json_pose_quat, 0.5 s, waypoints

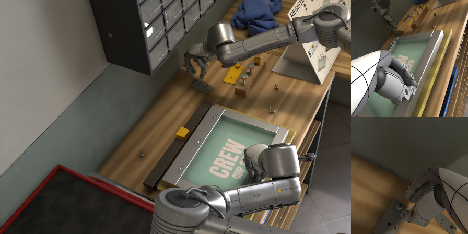R 810 -438 850, 0 0 -100, 97 -23 0, 26, tips 15 30 135, 25 72 136, 7 72 135, -11 43 72. L 435 -84 877, 0 -1 -100, -74 67 -1, 0, tips 18 -46 132, 24 -56 134, 6 -58 134, -11 -61 131. Base. Camera 222 631 1926, 38 -57 -73, -88 -45 -11
{"right": {"position": [0.810, -0.438, 0.850], "rotation": [0.001, 0.783, 0.622, 0.000], "gripper": 0.026, "thumb": [0.015, 0.030, 0.135], "index": [0.025, 0.072, 0.136], "middle": [0.007, 0.072, 0.135], "ring": [-0.011, 0.043, 0.072]}, "left": {"position": [0.435, -0.084, 0.877], "rotation": [0.001, -0.408, 0.913, -0.004], "gripper": 0.000, "thumb": [0.018, -0.046, 0.132], "index": [0.024, -0.056, 0.134], "middle": [0.006, -0.058, 0.134], "ring": [-0.011, -0.061, 0.131]}, "base": [0.000, 0.000, 0.000]}

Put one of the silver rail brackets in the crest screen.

{"right": {"position": [0.811, -0.436, 0.849], "rotation": [0.000, 0.783, 0.622, 0.000], "thumb": [0.015, 0.030, 0.134]}, "left": {"position": [0.436, -0.083, 0.867], "rotation": [0.001, -0.409, 0.912, 0.000], "thumb": [0.017, -0.048, 0.132], "middle": [0.006, -0.059, 0.135], "ring": [-0.011, -0.062, 0.131]}}
